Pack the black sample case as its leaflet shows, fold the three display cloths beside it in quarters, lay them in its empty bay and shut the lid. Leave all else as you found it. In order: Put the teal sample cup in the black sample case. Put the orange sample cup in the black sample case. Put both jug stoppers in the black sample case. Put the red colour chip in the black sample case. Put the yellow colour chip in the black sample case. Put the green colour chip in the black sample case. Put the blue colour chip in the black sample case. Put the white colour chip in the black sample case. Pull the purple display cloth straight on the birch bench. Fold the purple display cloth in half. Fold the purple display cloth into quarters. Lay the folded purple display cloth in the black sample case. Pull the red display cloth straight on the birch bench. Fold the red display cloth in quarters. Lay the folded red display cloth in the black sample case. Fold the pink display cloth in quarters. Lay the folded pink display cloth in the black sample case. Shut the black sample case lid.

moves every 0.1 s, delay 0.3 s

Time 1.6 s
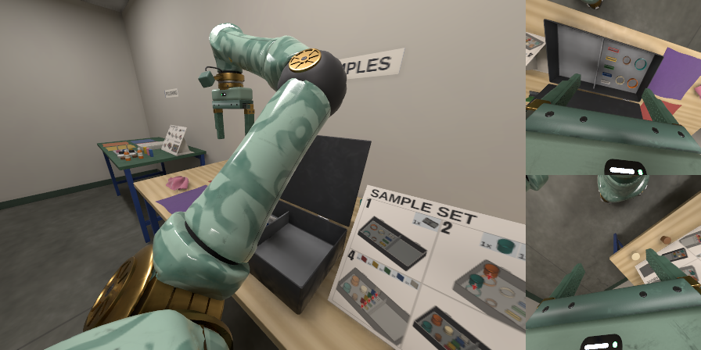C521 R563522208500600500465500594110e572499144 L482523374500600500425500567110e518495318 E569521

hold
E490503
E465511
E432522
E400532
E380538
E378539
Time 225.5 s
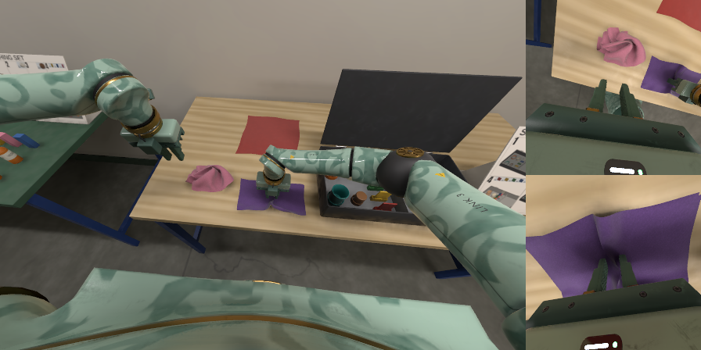C555 R510652330500600501599500489022e568569298 L440595331501598518600500497025e378531284 E505555

hold
R501503499500500499497
hold
R501502499500500500497
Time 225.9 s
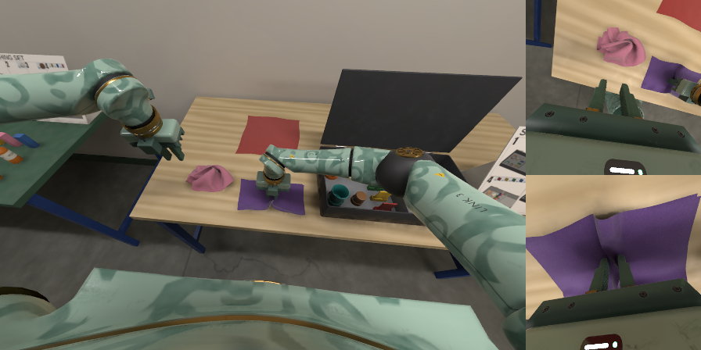C555 R510652330500600500599501489018e568569298 L440595331501598518600500497025e378531284 E505555

R501503499
R501503499500500500497
hold
R501503499500500500497
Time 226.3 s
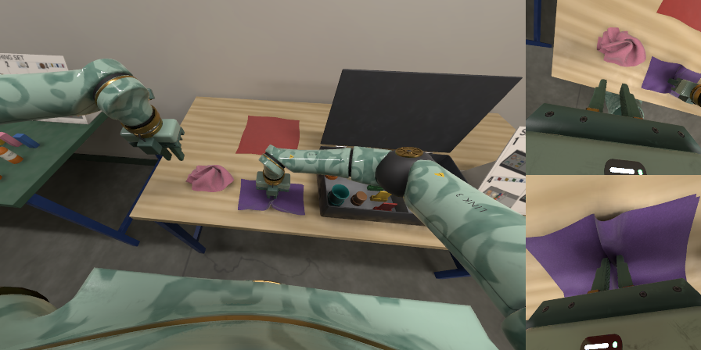C555 R510652330500600501599500489014e569569298 L440595331501598518600500497025e378531284 E505555

hold
R501503499500500499497
hold
hold
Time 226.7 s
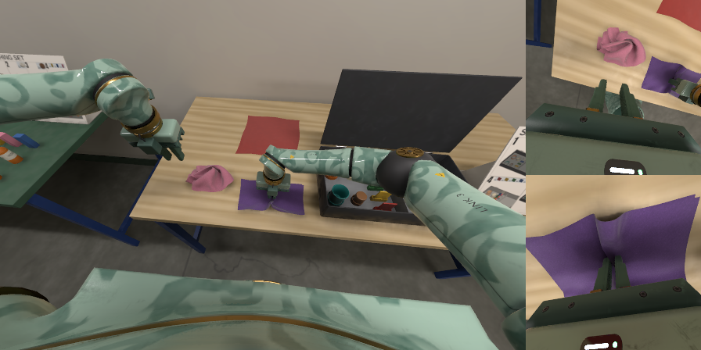C555 R510652330499600501599501489008e569569298 L440595331501598518600500497025e378531284 E505555

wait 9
R501502500
R501500500
R501498499
R500495499
R500491500
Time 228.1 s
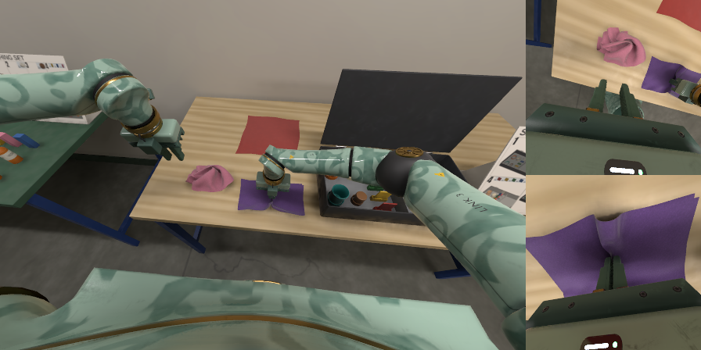C555 R510652330500600501599500489003e568568298 L440595331501598518600500497025e378531284 E505555

R500489500
R500487500
R501485500
R500482500
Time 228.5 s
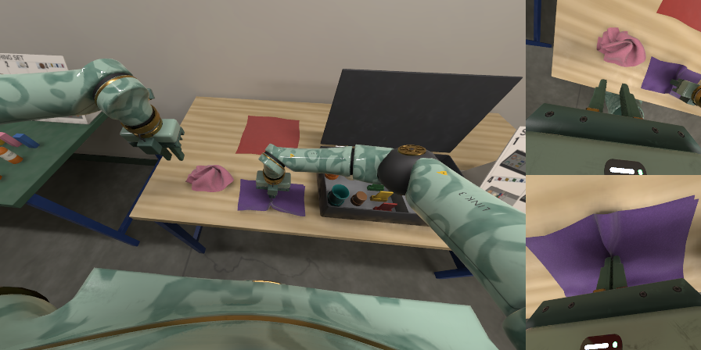C555 R510649330500600501599500489002e569566299 L440595331501598518600500497025e378531284 E505555

R500480499
R500477499
R500475500
R500474500
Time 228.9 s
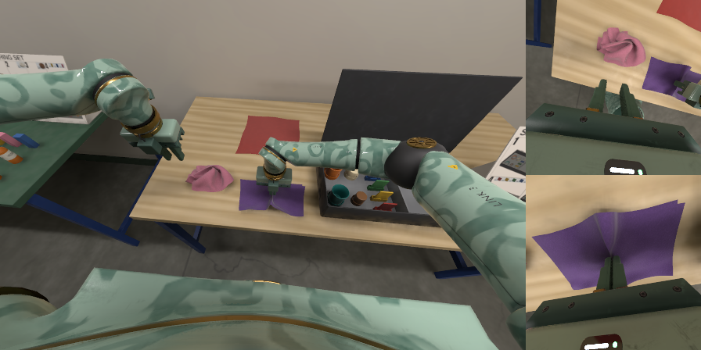C555 R510642330500600501599500489002e571562300 L440595331501598518600500497025e378531284 E505555

R500473500
R500472500499500500500
R500472500
R500474500
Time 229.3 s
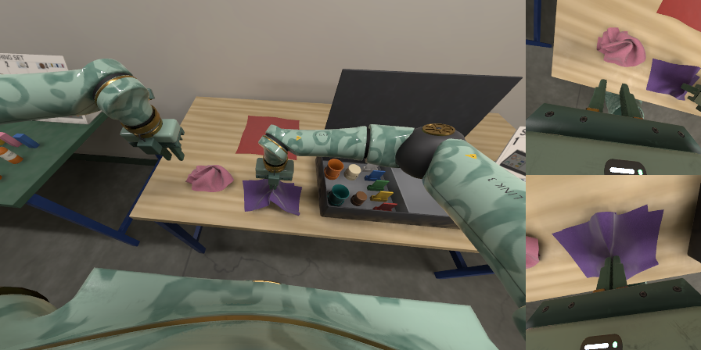C555 R510631330500600501599500489002e574555301 L440595331501598518600500497025e378531284 E505555

R501477500
R500481499
R500484500
R500489500
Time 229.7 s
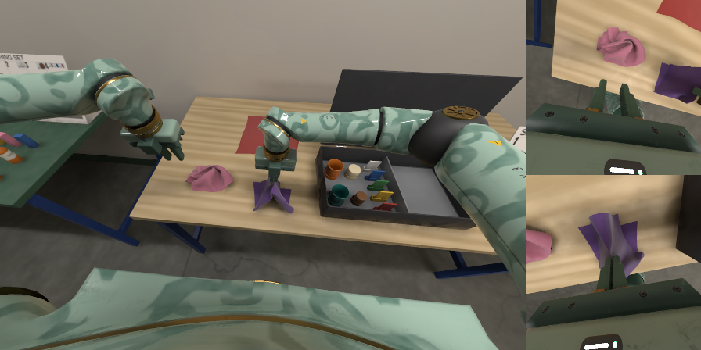C555 R510620330500600500599500489002e575548302 L440595331501598518600500497025e378531284 E505555

R500493500
R500497499
hold
hold
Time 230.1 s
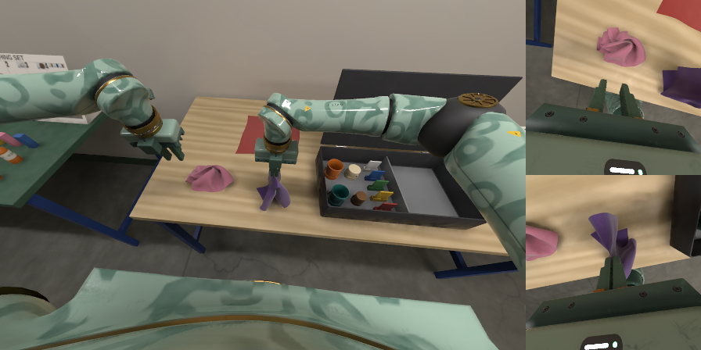C555 R510614330500600500599500489002e576545303 L440595331501598518600500497025e378531284 E505555

hold
hold
hold
hold
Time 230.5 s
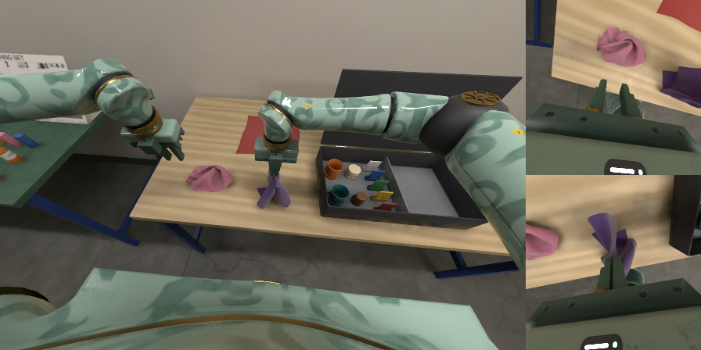C555 R510613330500600500599500489002e576545303 L440595331501598518600500497025e378531284 E505555

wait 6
R500498500 L501499499500501500515
R500497500 L501499499501503500500
R501496499500499500500 L502500500501505499500
R501495499500497500500 L503500500501507499500
R501493500500496500500 L503500500502510499500
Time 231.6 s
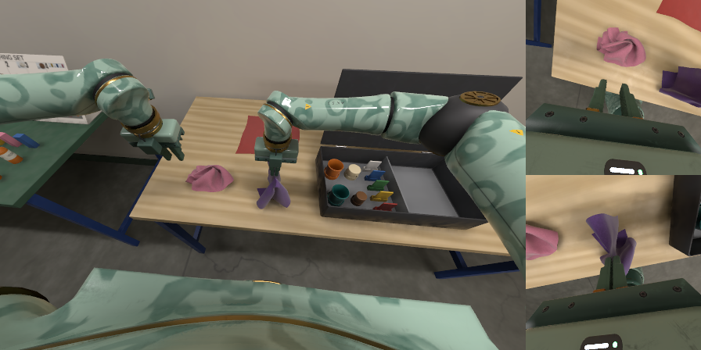C555 R510613330500600500599500489002e576545303 L440595331501598518600500496040e378531284 E505555

R501491500500496500500 L504501500503513498500
R501490499500496500500 L505501499503514498500
R501490499500496500500 L505500499503515498500
R502490499500495500500 L505500499503516497500
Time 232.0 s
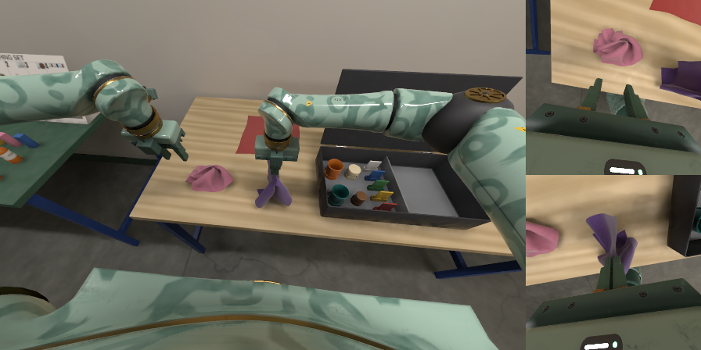C555 R511611330500600500600500494002e576543303 L442595331505598520599499483040e377532283 E505555

R502489500500495500500 L505501499503516497500
R501489500500495500500 L505501499504516498500
R501489499500495500500 L506500500504516498500
R502489499500496500500 L506500499503516497500
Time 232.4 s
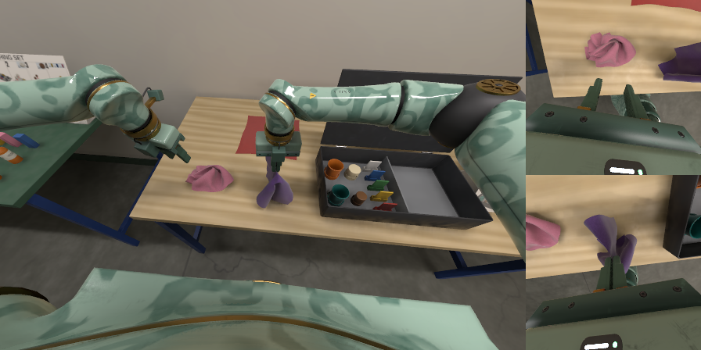C555 R511606330500600500600500501002e577540303 L444596331513597522592496461040e375533280 E505555

R502489500500496500500 L505500499503516497500
R501489500500495500500 L505500499503516498500e497500496
R501489499500495500500 L505501499503516498500e499498498
R501490499499495500500 L506501499504516498500
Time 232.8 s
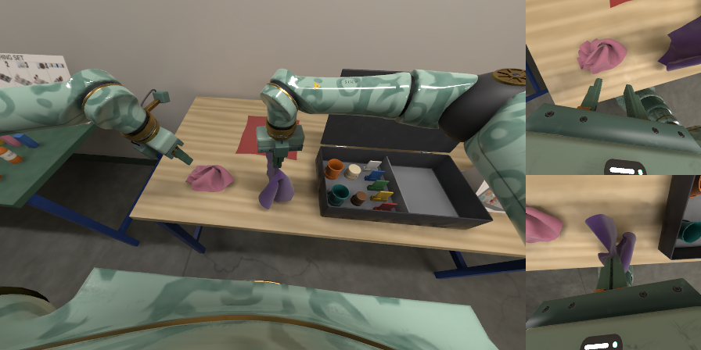C555 R512602330500600500600500507002e578537303 L446596331522595523580496440040e374534278 E505555

R501490499499495500500 L506500499504516497500
R501489500500495500500 L505500498503516497500
R502489499500494500500 L505501498503515497500
R502489499500492500500 L507501498503513495500
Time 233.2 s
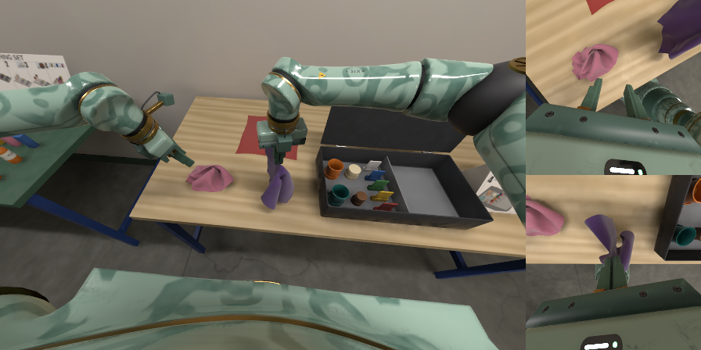C555 R512597330500600500599500515002e578533302 L449596330530593521563498422040e373534277 E505555

R503490500500491500500 L509501499503512493500
R503490499500489500500 L510502499503511492500
R504490498500487500500 L511503498503509490500
R504490499500486500500 L513504497502508488500
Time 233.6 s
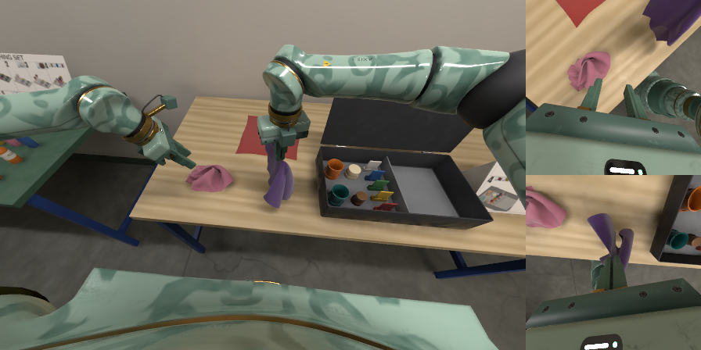C555 R513593330500600500597500525002e579530302 L451597330540590518544498410040e373535276 E505555

R504490499500484500500 L513503498502507487500
R504490498500483500500 L513503498502507487500
R505490498500484500500 L513503498502507487500
R505490499500484500500 L513503497502506487500
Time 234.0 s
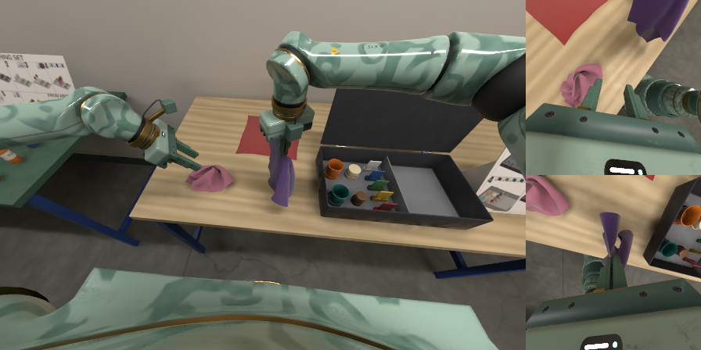C555 R515589329500600500590500544002e581526301 L456598329556582514531496405040e372539275 E505555

R505490499499483500500 L513503497503506487500
R504491498499483500500 L513503498502506487500
R504490499500484500500 L513503498502506486500
R505490499500484500500 L513503497502506486500
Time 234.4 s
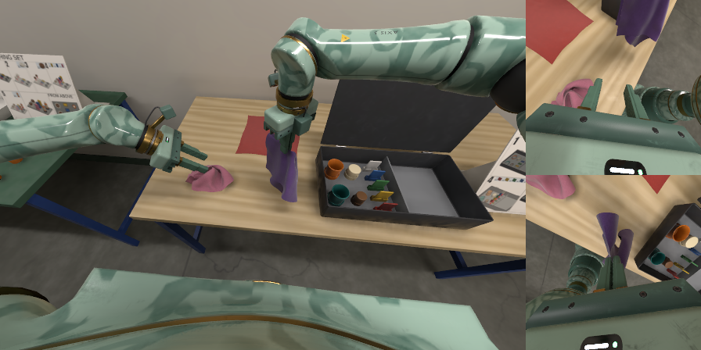C555 R516584329500600500576500565002e583523300 L462600328571569510520494402040e372543274 E505555

R505490498500484500500 L512503497502507487500
R505490498500484500500 L512502497502507487500
R504490499500483500500 L512502497503506487500
R504491499500483500500 L512503497503506487500
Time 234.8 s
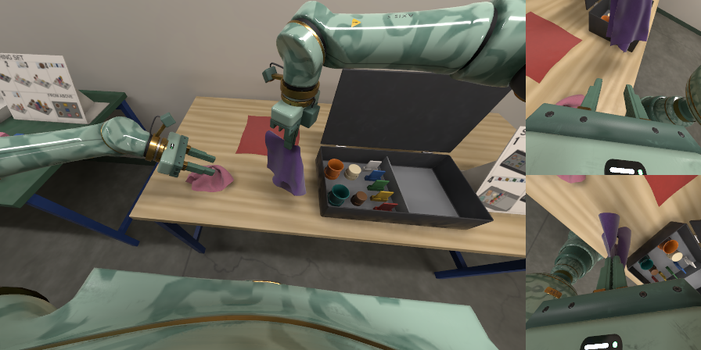C555 R518580328500600500558500582002e584519299 L468601327585553504509493401040e374549276 E505555

R504490499500484500500 L512503497502507487500
R504491498500485500500 L511502497502506487500
R504492499500486500500 L510501497502505489500
R503493499500489500500 L508501498502504491500
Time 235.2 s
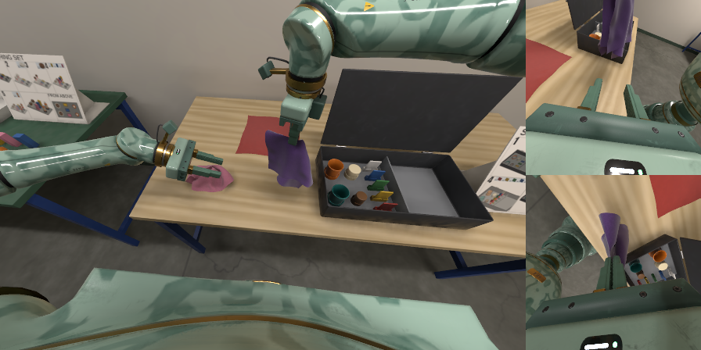C555 R520576328500600500535500594002e586516297 L473603326593536497498496400040e377558278 E505555

R503494499500492500500 L506501498501503493500
R502496499500494499500 L505501498500503495500
R501497499500496499500 L503500499501502497500e504502504
R500498499500498500500
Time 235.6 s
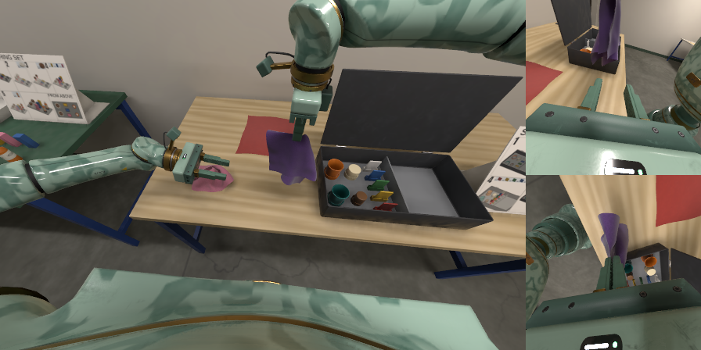C555 R522573328499600500517500599002e587514296 L477603326597521491491499400040e380564279 E505555

L500500499500500500500
hold
R500500500
hold
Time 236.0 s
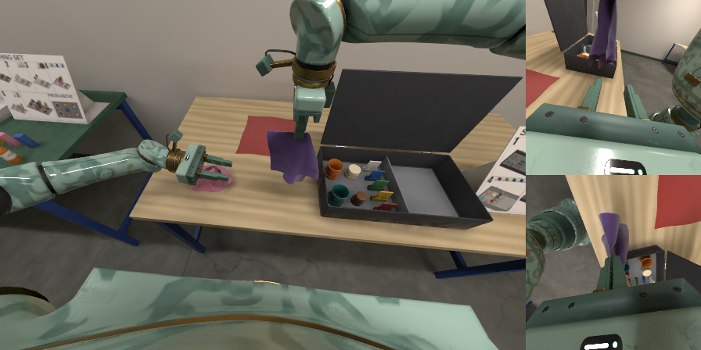C555 R522572327500600500512500599002e587513296 L478604325598517489489500401040e381564280 E505555

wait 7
L504499500
L508499501
L515497502500501500500
L521496503500502500500
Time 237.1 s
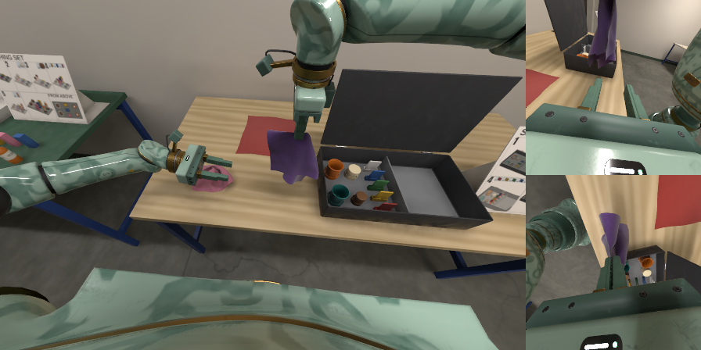C555 R522573328500600500512500599002e587513296 L478604325598517489489500401040e381565281 E505555

L526496504500502500500
L529496504500502500500
L530496504
L530496504501501500500
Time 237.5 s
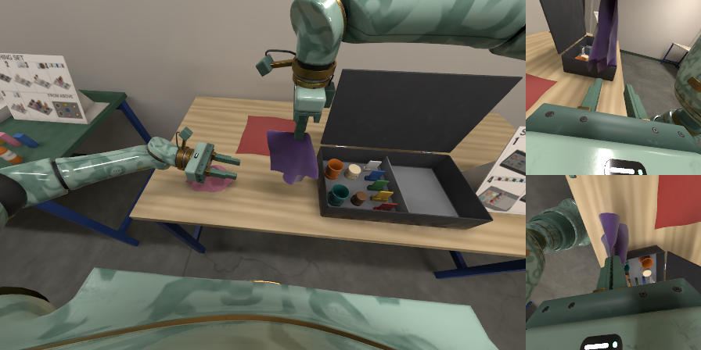C555 R522573328500600500512500599002e587513296 L487603327598517486486500401040e386566285 E505555

L527497503500502500500
L524499501e515501513
L520500499
L517501498
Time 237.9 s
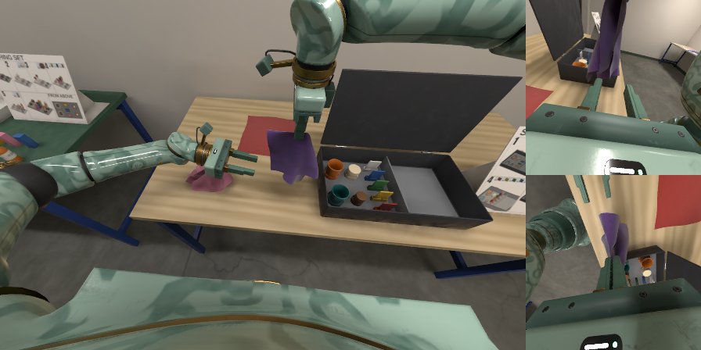C555 R522573328500600500512500599002e587513296 L499601328597517483483500401040e394569292 E505555

L515502497
L515503497
L514502497
L512502497
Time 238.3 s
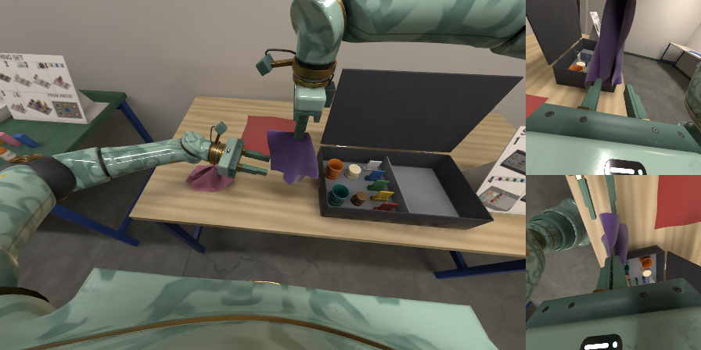C555 R522572327500600500512500599002e587513296 L507601328597517483483499401040e399570295 E505555

L508501498
L505500499
L502500499501500500500
hold
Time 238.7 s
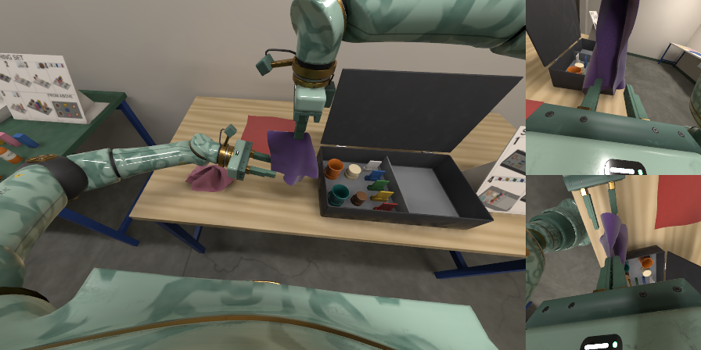C555 R522572327500600500512500599002e587513296 L512602327597517483483499401040e402571296 E505555

hold
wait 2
L500500500500500500460
hold
hold
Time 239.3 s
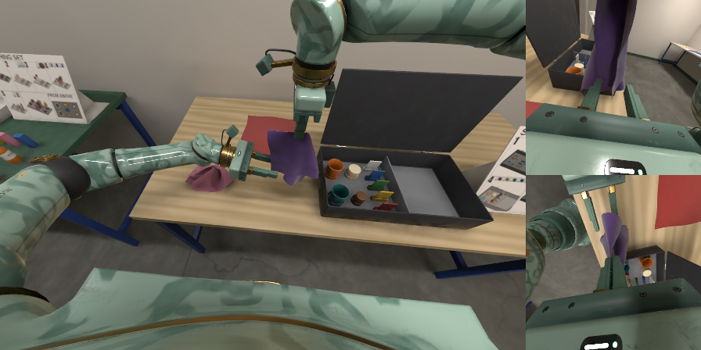C555 R522572327500600500512500599002e587513296 L513603327597517483483500401040e402571296 E505555

L500499499
hold
hold
hold
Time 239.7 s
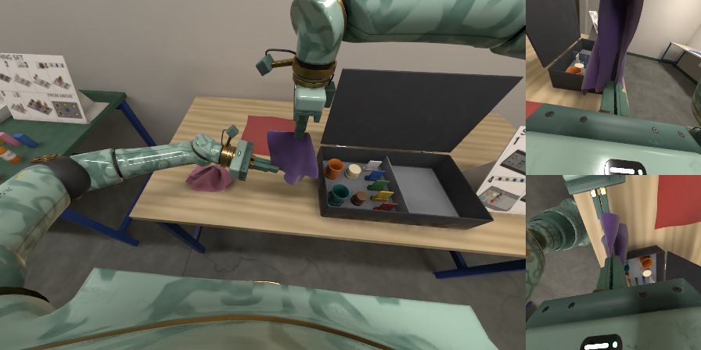C555 R522572327500600500512500599002e587513296 L513603327597517483483500401002e402571296 E505555

hold
hold
hold
hold
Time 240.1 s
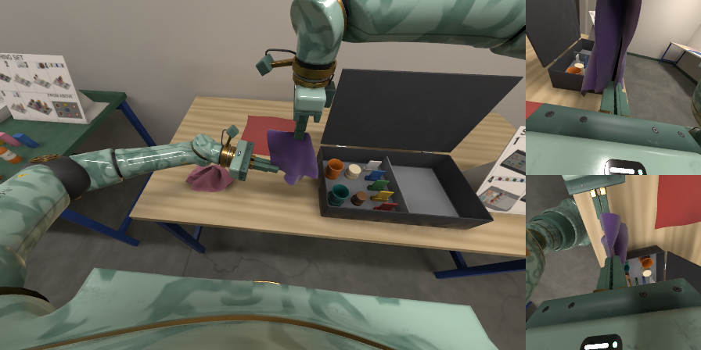C555 R522572327500600500512500599002e587513296 L513603327597517483483500401002e402571296 E505555

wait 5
L498498500
L495496500500500501500
L490493501500500502500
L485491502500499503500
L481488502500499503500
L480487502501500503500
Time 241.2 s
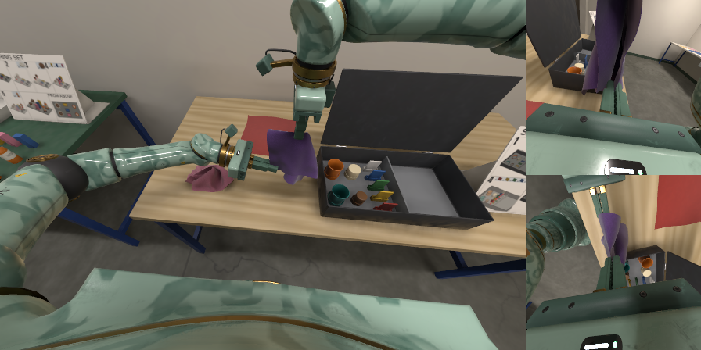C555 R522572327500600500512500599002e587513296 L511602327597518483483500401002e400569296 E505555

L480485502501500504500
L481484502500499504500
L483483502500499505500
L485481502501500506500
